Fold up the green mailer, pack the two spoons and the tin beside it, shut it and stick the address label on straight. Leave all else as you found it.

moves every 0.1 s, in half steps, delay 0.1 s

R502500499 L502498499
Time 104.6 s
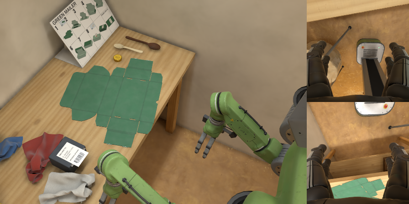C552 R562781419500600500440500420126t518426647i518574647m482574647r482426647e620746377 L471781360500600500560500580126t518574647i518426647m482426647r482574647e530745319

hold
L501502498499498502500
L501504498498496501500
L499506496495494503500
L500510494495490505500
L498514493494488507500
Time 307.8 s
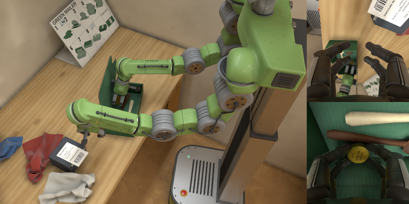C552 R460817501480598503486500401030t519478647i518524646m482525646r482476646e550755509 L442780430504595530401500515030t518523646i518477647m482477646r482522647e512745414

Rt500499500i500501500m500501500r500499500
Rt500498500i500502500m500502500r500499500
Rt500497500i500503500m500502500r500498500
Rt500492500i500506500m500506500r500494500
Rt500490500i500508500m500506500r500493500
Rt500490500i500509501m500503500r500496500
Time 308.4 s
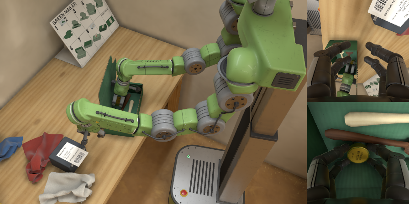C552 R460818501479598503486500401035t519476646i518526646m482529647r482473647e550755509 L442780430504595530401500515030t518523646i518477647m482477646r482522647e512745414

Ri500508501
Rt499496500i500507501m500499500
Rt500500501i500500501m500498500r500502500
Rt500506500i500493500m500493499r500508499
Rt500510498i500487498m500488497r500513497
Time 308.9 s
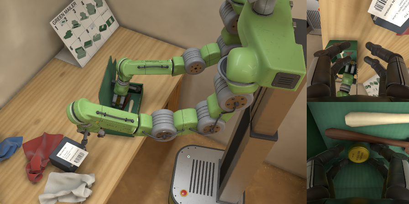C552 R460818501479598503486500401052t518465646i518533646m482532647r482468647e550755509 L442780430504595530401500515030t518523646i518477647m482477646r482522647e512745414

R504498501t500511498i500485497m500487497r500513497
R504486501i500489498m500491498
R506466500t500495501i500508501m500509502r500491501e500498500
R511436499t500493502i500510502m500511503r500490502
R517416498i500510501m500512502r500489501
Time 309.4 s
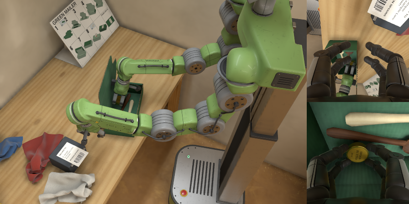C552 R460816501479598503486500401036t519473645i518525646m482524645r482475646e550755509 L441780430504595530401500515030t518523646i518477647m482477646r482522647e512745414

R523404498t500498501i500504501m500504501r500496501
R532406504t500503500i500496500m500496500r500504500
R548426546t500506500i500491500r500509500
R563450591501498498500t500506500i500494500m500494500r500506500
R562468611499484496500t500506500i500494500m500493500r500506500
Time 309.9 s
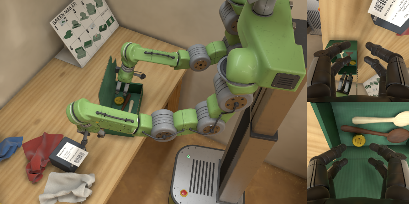C552 R467794504478598503486500401044t519470647i518530647m482531647r482470647e556750510 L442780430504595530401500515030t518523646i518477647m482477646r482522647e512745414

R547472612500466494500t500502499i500498499m500497499r500502499
R530476601500440494500t500505498i500492498m500492498r500508498
R517478587498418493500t500502500i500498500m500497500r500502500
R506480580497408495500t500503500i500496500m500495499r500504500
R496480580496408499500t500506499i500493498m500492498r500507498
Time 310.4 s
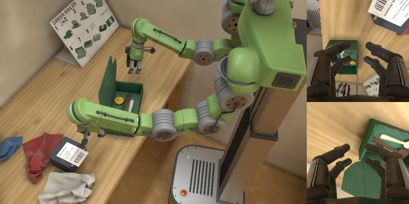C552 R478787529483598494526498403028t518477646i518522646m482522646r482478646e561748518 L442780430504595530401500515030t518523646i518477647m482477646r482522647e512745414

R477478571493408502500t500499500i500501500m500501500r500499500
R460478560492408506500
R442480539491408512500e412476551 Le498498499
R431486519490414514500
R433488505491438512500
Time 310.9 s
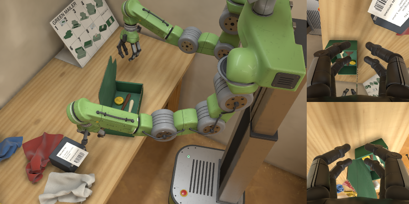C552 R472782545492597478585495447028t518478646i518522646m482521646r482478646e544742531 L442780430504595530401499515030t518523646i518477647m482477646r482522647e512745414

R445490498496462509500
R470494494498484506500
hold
hold
hold
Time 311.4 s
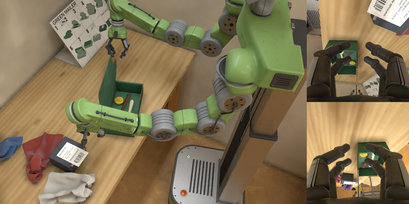C552 R459780546496595469599499486030t518477646i518523646m482523646r482477646e531737536 L441780430504595530401500515030t518523646i518477647m482477646r482522647e513745414

hold
hold
hold
hold
hold
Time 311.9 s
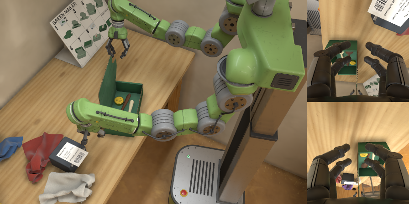C552 R459780546495595469599500485030t518477646i518523646m482523646r482477646e532737536 L442780430504595530401500515030t518523646i518477647m482477646r482522647e512745414

R498494458506500500500 L513492537494500500500e507492522
R494490422511500499500t500502500i500498500m500498500r500502500 L522488574489498501500t500498500i500503500m500502500r500497500
R492488413515498498500i500496499m500496499r500504499 L521488584485498502500i500505499m500504499r500495499
R495492433513500497500t500511497i500485495m500484495r500516495 L515494568487500503500t500490497i500516494m500516495r500483494
R496494460508500500500t500503500i500497500m500496500r500503500 L506494539491500502500t500497500i500504500m500503500r500496500
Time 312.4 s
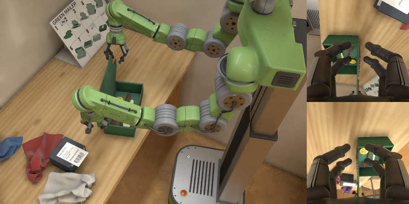C552 R457779534497597476599500486027t518478646i518522646m482521646r482478646e532737529 L444779441503597524401500514026t518522646i518479646m482479646r482520647e515744420

Rt500503501i500499502m500498502r500502502 L503498513t500497501i500502501m500502501r500498501
Rt500501502i500501503m500501503r500499503 Lt500499502i500499503m500499503r500506503
Rt500503501i500498501m500497501r500502501 Lt500497501i500502501m500502501
Rt500505500i500495500m500495500r500505500 Lt500495500i500504500m500504500
Rt500505500i500495500m500494500r500505500 Lt500495500i500505500m500505500
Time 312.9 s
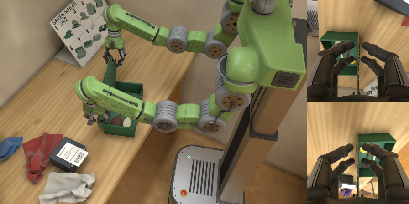C552 R456779529497598480599500486015t519485647i518516647m482515647r482485647e532738525 L445778446502598520401500514014t518516647i518486646m482485647r482516647e515744424

R502498499t500505500i500495500m500495500r500505500 Lt500495500
Rt500505500i500495500m500494500r500505500 Lt500495500i500504500m500504500
Rt500505500i500495500m500494500r500505500 Lt500495500i500505500m500505500
Rt500505500i500495500r500505500 Lt500495500m500505500
Rt500503499i500497499m500495498r500503499 Lt501500500i500499500m500505500
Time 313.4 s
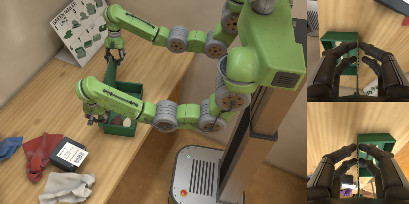C552 R456779529497598479599500486001t519492647i518509647m482508647r482491647e532738525 L445778446502598520401500514001t518509647i518492647m482491646r482517647e515744423

Rt500514492i500481489m500479488r500520489 Lt500491495i500513493m500511494r500487495
Rt500524485i500467478m500465476r500534477 Lt500480488i500528483m500526484r500471486
Rt500529480i500460469m500459467r500541468 Lt500470481i500539471m500537472r500460475
Ri500461471m500460469r500540470 Lt500471481i500539471r500466478
Lr500468479
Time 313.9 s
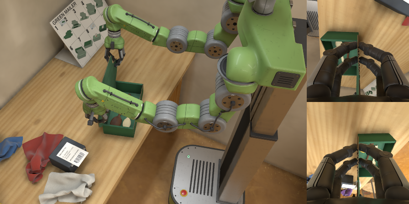C552 R456779529497598479599500486000t519494646i518507646m482506646r482493646e532738525 L445779446502598520401500514000t518507646i518494645m482496645r482509644e515744423

Rt500527482
hold
hold
R504498499500506500500 L504498499500494500500
R516498496500534500500 L515498500500466500500
R527498493500566500500 L529498501502434501500
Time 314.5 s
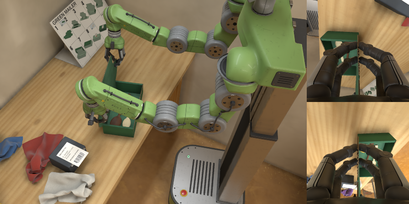C552 R457779529496598480598500482000t519495646i518507646m482506646r482493646e532738525 L445778446502598520400500510000t518506646i518494645m482496645r482509644e516744424

R535498486500584500500e550528484 L536498505502416501500
R534496482500586500500 L537496510502412501500
R530500479499584504500 L534498513501416504500
R526502478498580506500 L531502514502420507500
R525504476498578508500 L531504516506422508500
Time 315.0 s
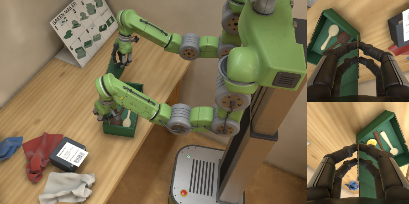C552 R464779525481597488561502421000t519494646i518507646m482506646r482494646e545744521 L453778448485598516419497441000t518506646i518494645m482496645r482508643e529750424

R523504475497578510500 L528504518508422510500
R522506473495578513500 L528506520509422513500
R520506470494578517500 L527506522511422515500
R518506472493578521500 L524506525514422518500
R516510471492574523500 L523510524515426522500
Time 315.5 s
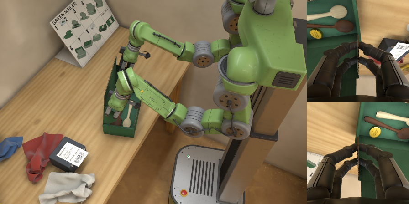C552 R468780518466594503496502400000t519494646i518507646m482506646r482494646e560750515 L459780453467594506476498403000t518506646i518494645m482496645r482508643e543755425

R526522478493550535500 L531522514516450533500
R538530487499524545500 L541530502513476545500
R534520495502508533500 L534520496505492534500
R517506498502502515500 Le551472472
Le522462487
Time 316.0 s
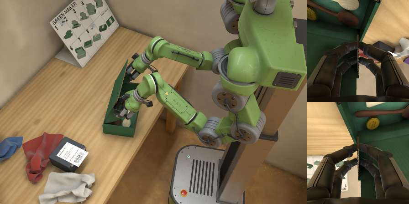C552 R474783514443581513467492406000t519495646i518507646m482506646r482494646e581758513 L466783456442581502506507400000t518506646i518494645m482495645r482508643e562764419

L494506498500500500500
Le520460489
L501502498e520460489
hold
hold
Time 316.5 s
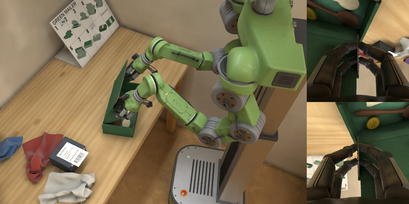C552 R473784514443581513467493406000t519495646i518507646m482506646r482494646e582759513 L465784456442581503506507400000t518506646i518494645m482495645r482508643e563764418

R521526497501502521500 L520528495505502522500
R539554494503502542500 L534554490510504542500
R547562496507496551500 L541562486507506551500
R540558498510492548500r500537472 L537556485501508550500t500471481r500470481
R527552501513492538500 L526550488498510541500
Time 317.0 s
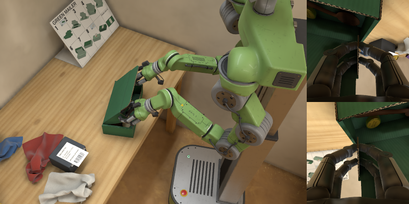C552 R480792513423562515471487405000t518494646i518507646m482507646r482495645e600763516 L471792454422562508500513401000t518506646i518494645m482495645r482507643e579768408

R518542503514492526500 L515542491494510530500
R509528504509494513500 L505528495496506515500
R503518503
hold
hold
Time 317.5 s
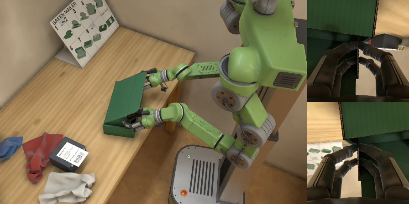C552 R482797513412546515478490403000t518494646i518507646m482507646r482495645e613765518 L473797453412546512492510401000t518506646i518494645m482495645r482507643e589768399

R501508504503496495500t500521488i500469480m500467479r500530481
R500508506507494496500t500507497i500488495m500487495r500511495 L499508498499500498500
R500508506509494496500t500499500i500501500m500500501r500499500
R501508504510494494500i500500499m500499500r500501500
R501508504508494494500i500501499m500500499r500500499
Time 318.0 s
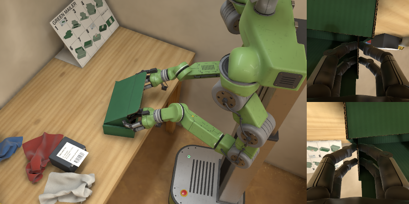C552 R483797514412545514482496402000t518492647i518508646m482508647r482493646e613765518 L473797453412545512492510401000t518506646i518494645m482495645r482507643e589768399

R505506503507496496500t500500499i500501500m500500499r500500499
R524490502t500497499i500505500m500504499r500496499 L498506499
R545474510503498497500i500503500r500496500
R550458540500500494500t500492500i500509500m500508499r500491501e550486476 Lm500535475e497498503
R541452571498500485500t500488500i500514499m500512498r500487501e531496444
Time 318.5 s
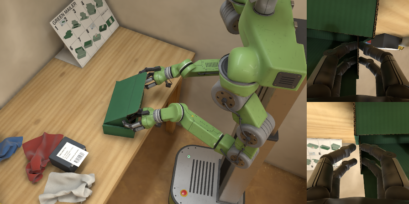C552 R489794516413548513485500401008t518489646i518513646m482517648r482490645e618762518 L473797453412546512492510401000t518506646i518494645m482495645r482507643e589768398

R520448567496500468500t500490501i500513499m500506497e473506443 Lt500471480m501536474r501472482
R499446549494500451500i500504498m500494496e411504469 Li500537472r501476484e501498502
R487444534491500440500i500495498m500481495
R479440524490500435500t500499500i500495500m500469495
R476436512490502437500i500494501m500469496 Lm500538473r500474482
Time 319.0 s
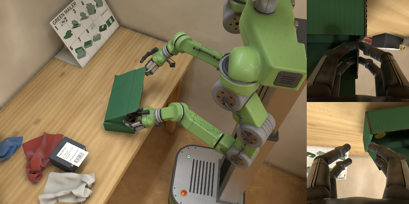C552 R492782528436576509485500401035t518478647i518528646m482536646r482478646e607762510 L473797454412546512491510401000t518506646i518494645m482494645r482506643e589767399

R476446496476518450500m500492501
R480462480454544469500m500500503
R483476471441562480500e439468511
R483482469439568482500m500502501e447482511
R481482468442570479500e451484514 Le499500502
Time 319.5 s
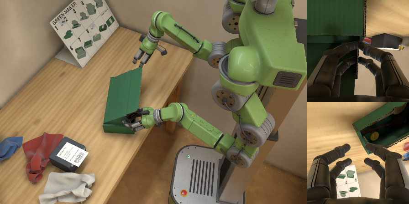C552 R488773524464593492453474415029t518477647i518522647m482522646r482477646e578750515 L473797453412546512492510401000t518506646i518494645m482495645r482507643e589768399

R481484468443570473500e453484513 Lm500535475r500471481
R482490466446570467500i500505500e455482513 Lm500533477e498504501
R480490464448568464500i500508501e459480514 Lt500471480i500538471r500468480e498506501
R480494460450568460500i500510502e460480512 Lm500530478e498506501
R480498460452566454500i500511502e462484513 Le498506501
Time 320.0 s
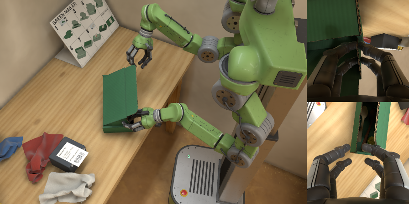C552 R483768516475590466409466477023t518477647i518516645m482523646r482477646e567746518 L473797453412545511493510401000t518506645i518493646m482499644r482511644e589768399

R480500460455566449500i500512502e460484510 Lm500528480r500465479e498506501
R478502459458564446500i500510502e462482511 Le498506501
R480502460461560442500i500508502
R481504462464558441500e464478509 Lt500474482i500542469
R481504462469560438500i500504501
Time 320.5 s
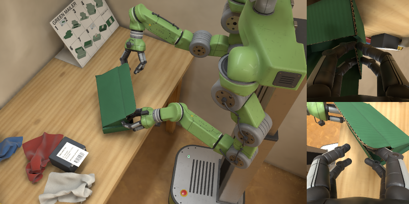C552 R478768506489581442408515537033t518477647i518526647m482523646r482477646e557740521 L472797453411545511494512401000t518503645i518491646m482499644r482512644e589769399

R480508460475562438500i500502500e470494503
R480510458485564438500i500499500e478496496
R482512458491568438500i500498500e486494490
R482510458496570437500t500502500i500496499m500498500r500502500e488496489
R480514460498570437500t501500500i500496499m500501500r500499500e487502488
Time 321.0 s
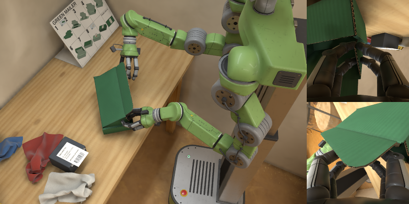C552 R474770497495574433464562570035t518477646i518528648m482523646r482478646e551737522 L472796454411545511494512401000t518503645i518491646m482499644r482512644e589769399

R472520447499558448500i500496499m500500501e484502483
R466530431500542461500m500501500e479500478
R483538440500524477500e492510481 Lt500475483i501543468
R509542465e516518488
R518532486t500494502 Li501544466m501531477
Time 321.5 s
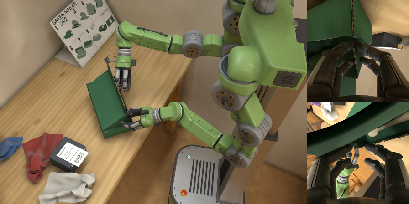C552 R469776485496574433514567573026t518482645i518524647m482523646r482477646e547738518 L472796453411544511494511401000t518502644i518490647m482497645r482512644e588769399

R513520489t500493502
R505514489502498499500t500493502 Li501544465m501531477r501465479
hold
Rt501494502
R501508496499496496500t501494502 L505508503
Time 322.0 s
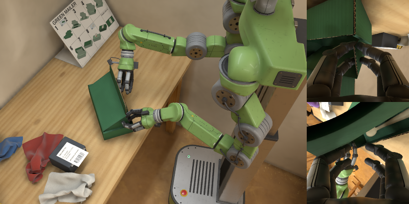C552 R471779485493574433516567572029t518479646i518523647m482523646r482477646e551740517 L473797453411544510494510401000t519503645i518491647m482497645r482512643e589769399

R498504506497496495500t501493502 L505504503
R496506514493496494500 L505504503
R493508519491498494500
R493512525489498493500
R493510527487498495500 Lt499477484i501544464m501534475r501467480
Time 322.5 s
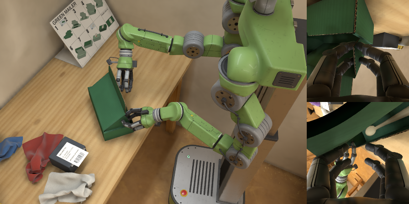C552 R470780487496570429517570569033t519474648i518523647m482523646r482477646e549739519 L472796453411545511493510401000t519503644i518491647m482496646r482510643e589769399

R507502529490500497500t500499500
R527488530t500501500 Li501544464m501536474r501469480
R544470530500500500500
R550458530t500502499 Lt499477485i501544463m501536474r501469480
R544440528t500503499e530488504 Li501545462m501536474r501469481
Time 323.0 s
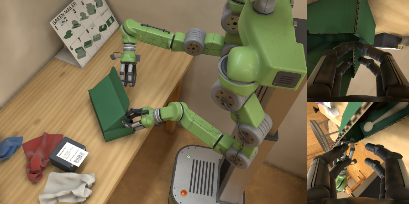C552 R475777495498565424519575564034t519474648i518523647m482523646r482477646e550738522 L473796453412546511493510401000t518504644i518492647m482495646r482509643e589769399

R533422525e515490506
R514410518e496482507
R493404511e477466508 Lt500476485i501543464m501536474r501470481
R489428503e475468508
R494466500
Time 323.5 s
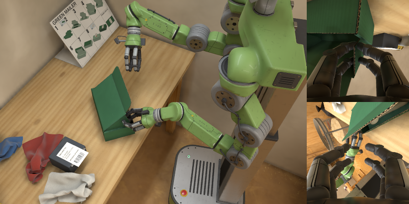C552 R480759500498566425519574564031t519476647i518523647m482523646r482477646e553733524 L473797453412546511493509401000t518504644i518492647m482495646r482508643e589770399

Li501544462m501536473r501470481
hold
hold
R483498494 Li501543463m501536473r501470481
R460498486504498501500
R429502477517488505500 Li501544462m501536473r501470481
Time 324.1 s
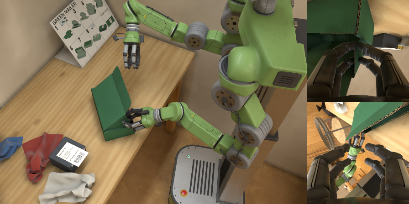C552 R479754500498566425519574564031t519476647i518523647m482523646r482477646e550731524 L473797453412546511493509401000t518504644i518492646m482495646r482508643e589769399

R406508471534476511500 Lt499476486i501544462m501536473r501470482
R398524471546468514500
R403546475548466515500 Le501492502
R415572476548462513500e411476452 Le501494502
R427590473547462510500
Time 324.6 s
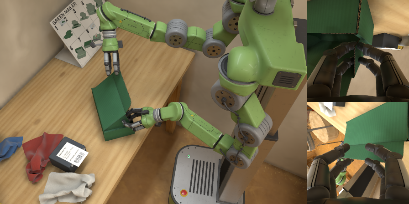C552 R458759495507582443501557582031t519476647i518523647m482523646r482477646e525725520 L473797453412546511493509401000t518504645i518492646m482495646r482508643e589769399

R439598465541466509500
R447592459531476508500e446494447
R463580466521484507500e461486459 Le501500502
R491558485513492505500 Lt500476486i501544462m501536473r501471482
R512536503
